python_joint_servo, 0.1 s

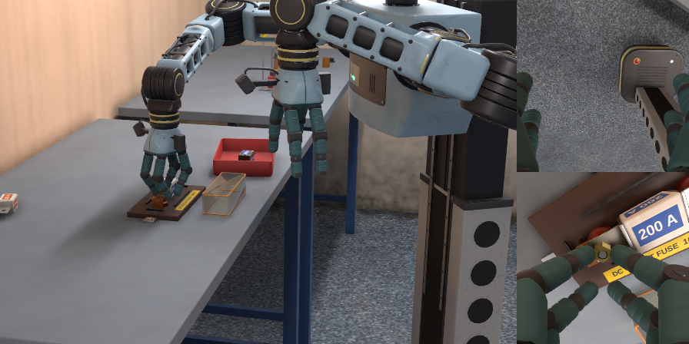R joints 93 34 -108 92 91 -73 -156, 493 -132 903, 0 0 -100, -82 -57 0, 11, tips 18 -14 131, 19 14 131, -19 12 131, -19 -12 131. L joints 104 86 -81 121 -77 109 -53, 362 360 1106, 0 0 -100, 0 -100 0, 112, tips 19 66 131, 19 -66 131, -19 -66 131, -19 66 131. Torso joints 721. Base. Camera 712 1545 1466, -23 -93 -30, -97 24 0
right.servo_j([1.616, 0.586, -1.889, 1.612, 1.596, -1.275, -2.726])
right.gripper.move(0.011)
right.move_thumb(0.018, -0.014, 0.131)
right.move_index(0.019, 0.014, 0.131)
right.move_middle(-0.019, 0.012, 0.131)
right.move_ring(-0.019, -0.012, 0.131)
left.servo_j([1.810, 1.506, -1.419, 2.110, -1.350, 1.896, -0.929])
left.gripper.move(0.112)
left.move_thumb(0.019, 0.066, 0.131)
left.move_index(0.019, -0.066, 0.131)
left.move_middle(-0.019, -0.066, 0.131)
left.move_ring(-0.019, 0.066, 0.131)
torso.move(0.721)
base.move(0.000, 0.000, 0.000)

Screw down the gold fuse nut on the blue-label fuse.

right.servo_j([1.610, 0.579, -1.883, 1.595, 1.599, -1.277, -2.524])
right.gripper.move(0.000)
right.move_thumb(0.018, -0.009, 0.129)
right.move_index(0.019, 0.005, 0.128)
right.move_middle(-0.019, 0.004, 0.127)
right.move_ring(-0.019, -0.005, 0.128)
left.servo_j([1.811, 1.506, -1.419, 2.111, -1.350, 1.896, -0.929])
